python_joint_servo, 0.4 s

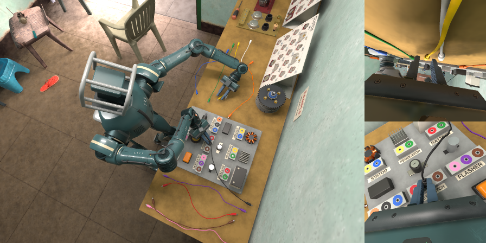R joints 104 -9 -111 95 66 -92 126, 461 58 57, 65 -26 -72, -36 -93 1, 9. L joints 90 61 -115 61 151 -97 56, 427 369 21, -32 -76 -57, 92 -40 1, 27. Torso joints 331. Base. Camera 555 -267 1231, -22 30 -93, 91 39 -9
right.servo_j([1.815, -0.151, -1.940, 1.656, 1.148, -1.603, 2.207])
right.gripper.move(0.009)
left.servo_j([1.562, 1.068, -1.999, 1.059, 2.630, -1.695, 0.986])
left.gripper.move(0.027)
torso.move(0.331)
base.move(0.000, 0.000, 0.000)

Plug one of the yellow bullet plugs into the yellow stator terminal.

right.servo_j([1.758, -0.156, -1.968, 1.621, 1.131, -1.566, 2.202])
right.gripper.move(0.000)
left.servo_j([1.479, 1.058, -1.909, 1.026, 2.597, -1.697, 0.987])
left.gripper.move(0.000)
torso.move(0.334)
